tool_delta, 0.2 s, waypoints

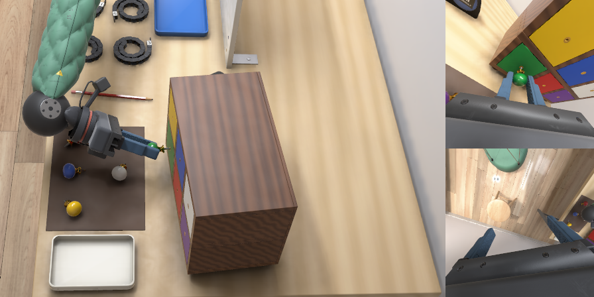R -582 822 759, 0 100 0, 79 0 61, 110. L -21 1149 852, 93 36 -7, 16 -56 -82, 28. Camera 1222, 8 80 60, 99 -10 0

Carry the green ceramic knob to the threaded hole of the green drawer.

R500500500500500500500 L501501502506500512494
